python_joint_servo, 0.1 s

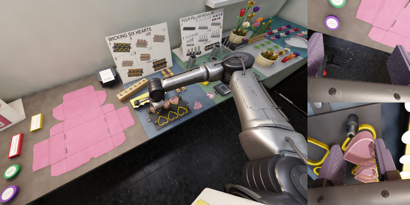R joints 85 52 -105 112 80 -74 -18, 467 -248 826, -1 0 -100, 98 -17 -1, 43. L joints 100 48 -92 69 95 -98 21, 620 407 1043, 0 0 -100, 0 -100 0, 94. Torso joints 264. Camera 215 -42 1399, 42 -32 -85, -61 -79 0
right.servo_j([1.492, 0.900, -1.832, 1.956, 1.404, -1.295, -0.312])
right.gripper.move(0.043)
left.servo_j([1.754, 0.844, -1.611, 1.206, 1.650, -1.705, 0.367])
left.gripper.move(0.094)
torso.move(0.264)

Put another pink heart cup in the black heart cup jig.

right.servo_j([1.480, 0.899, -1.836, 1.950, 1.393, -1.284, -0.313])
right.gripper.move(0.038)
